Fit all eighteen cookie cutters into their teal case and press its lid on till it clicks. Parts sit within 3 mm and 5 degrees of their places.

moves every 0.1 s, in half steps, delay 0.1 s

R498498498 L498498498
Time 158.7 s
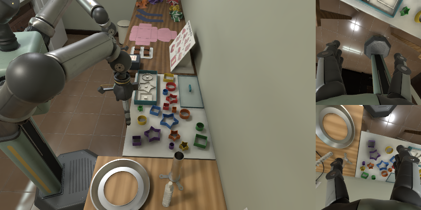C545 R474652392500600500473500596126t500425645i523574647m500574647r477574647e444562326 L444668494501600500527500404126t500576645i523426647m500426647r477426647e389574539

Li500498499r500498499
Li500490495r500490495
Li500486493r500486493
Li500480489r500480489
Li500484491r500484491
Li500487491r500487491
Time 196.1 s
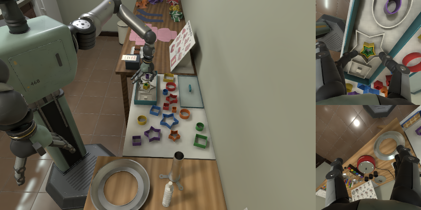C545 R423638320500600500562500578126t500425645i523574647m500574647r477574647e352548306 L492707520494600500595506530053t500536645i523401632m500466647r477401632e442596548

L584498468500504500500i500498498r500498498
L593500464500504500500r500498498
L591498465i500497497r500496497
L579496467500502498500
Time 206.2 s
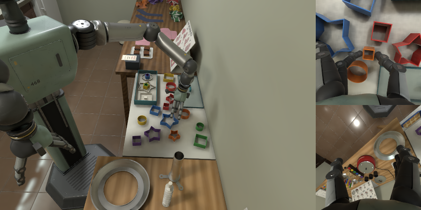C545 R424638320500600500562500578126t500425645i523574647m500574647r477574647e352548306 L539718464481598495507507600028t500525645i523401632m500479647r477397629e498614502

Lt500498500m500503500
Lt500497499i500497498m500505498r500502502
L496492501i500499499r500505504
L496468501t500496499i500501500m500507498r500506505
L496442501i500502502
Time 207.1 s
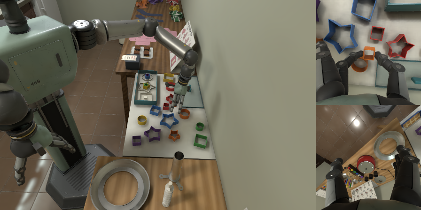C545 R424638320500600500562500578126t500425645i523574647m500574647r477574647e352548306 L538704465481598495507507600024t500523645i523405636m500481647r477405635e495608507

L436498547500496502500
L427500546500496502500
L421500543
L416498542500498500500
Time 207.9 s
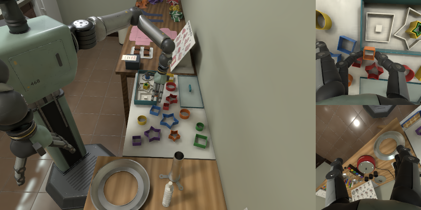C545 R424638320500600500562500578126t500425645i523574647m500574647r477574647e352548305 L507702484482598494502506600024t500523645i523403634m500482647r477407637e471606535

L439510522498496502500
L460520514e478488512
L481514506500498500500
hold
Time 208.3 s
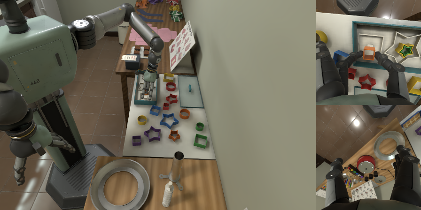C545 R423638320500600500562500578126t500425645i523574647m500574647r477574647e352548305 L493705489482598493500507600024t500523645i523403634m500482647r477407637e461604541

L498498498
hold
hold
L498502500
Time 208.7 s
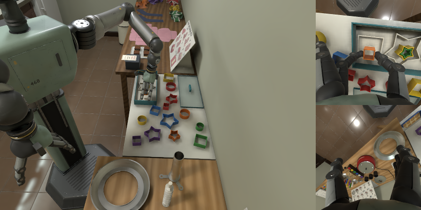C545 R424638320500600500562500578126t500425645i523574647m500574647r477574647e352548305 L493705489482598493499507600024t500523645i523403634m500482647r477407637e461603541

L500506498500500502500
L500512498
L500520498
L498526500
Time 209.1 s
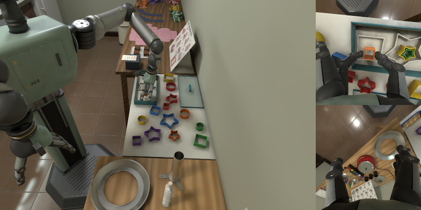C545 R424638320500600500562500578126t500425645i523574647m500574647r477574647e352548305 L493708489480598494499506600024t500523645i523403634m500482647r477407637e462604540

L496530501
L498528500
L498520500
L496510499
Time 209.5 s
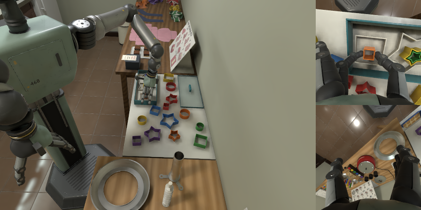C545 R424638320500600500562500578126t500425645i523574647m500574647r477574647e352548305 L493715489480598494499506600024t500523645i523403634m500482647r477407637e465604539

hold
hold
hold
L500498500502500500500t500498499m500503499
L500500500502502500500t500499500m500501500
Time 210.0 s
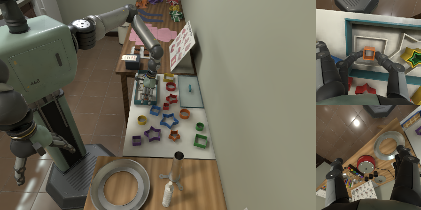C545 R424638320500600500562500578126t500425645i523574647m500574647r477574647e352548305 L493715489481598494499506600024t500523645i523403634m500482647r477407637e465604539

Lt500501500m500499500
L498500500t500501500
Lt500502500m500499500
Lt500502500m500499500
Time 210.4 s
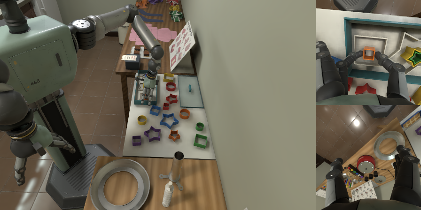C545 R424638320500600500562500578126t500425645i523574647m500574647r477574647e352548305 L493716489481598495500505600027t500525645i523403634m500480647r477407637e466605538

L498496500t500505500m500495500r500499500
L498490502t500507499i500497498m500491499r500495496
L498468502t500510499i500496497m500489499r500493495
L500450498500500498500t500511499i500496496m500488499r500493494
L510458488501502494500t500512500m500488500
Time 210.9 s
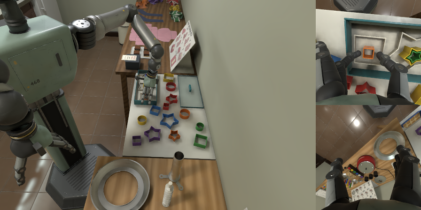C545 R424638320500600500562500578126t500425645i523574647m500574647r477574647e352548305 L493713489481598495500505600040t500531645i523401633m500473647r477403634e465604539

L526478477500506490500i500497498m500490500r500497497
L553490457499508486500t500505500m500494500
L577496443501506484500
L584498437501506486500r500499499
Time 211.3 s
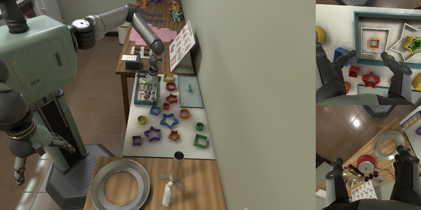C545 R423638320500600500562500578126t500425645i523574647m500574647r477574647e352548305 L503707482489599495505506600063t500542645i523398629m500461647r477398630e471605535

L584498437499508486500i500499499
L582498438499508484500
L583496435499506484500
L585496435499506484500
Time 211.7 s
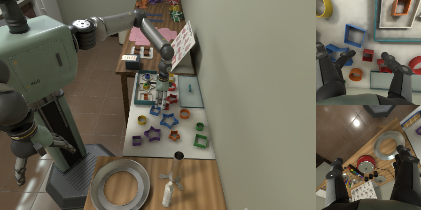C545 R424638320500600500562500578126t500425645i523574647m500574647r477574647e352548305 L520707470498600495510505599064t500542645i523399630m500460647r477398629e480607527

L585498435499508484500
L586498437497508482500e548504440
L584498437497506482500e540502442
L586494437497506482500
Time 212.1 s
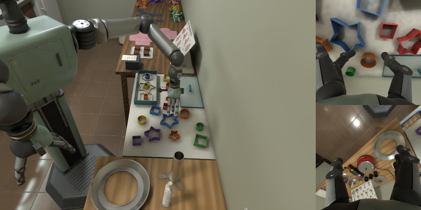C545 R424638320500600500562500578126t500425645i523574647m500574647r477574647e352548306 L539707456509599494516505599064t500542645i523399630m500460647r477398629e491609514

L582498438499506484500
L583498435499508484500
L582498438497508484500
L575496443497506484500
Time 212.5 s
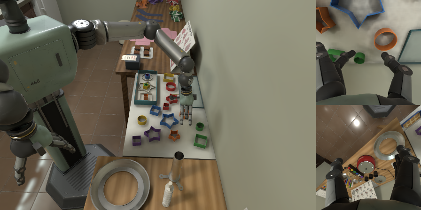C545 R424638320500600500562500578126t500425645i523574647m500574647r477574647e352548305 L558707442520598492521504598064t500542645i523399630m500460647r477398629e499611500

L561498454497506484500e519502448
L543510468495508483500e509506472
L525520481495506485500
L509514492498504490500
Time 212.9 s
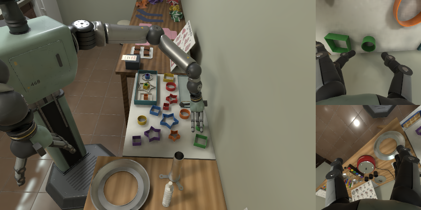C545 R424638320500600500562500578126t500425645i523574647m500574647r477574647e352548306 L573708431530595488527504596064t500542645i523399630m500460647r477398629e502613490

L500504498
hold
hold
hold
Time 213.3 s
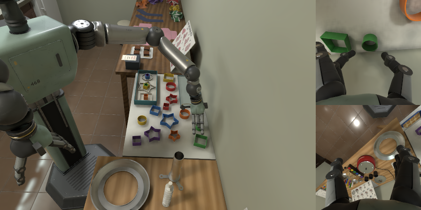C545 R424638320500600500562500578126t500425645i523574647m500574647r477574647e352548306 L575711430534593486529503596064t500542645i523399630m500460647r477398629e502614489

hold
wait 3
L498512500t500496500m500503500
L498528502500498498500t500495500m500505500
L498536502
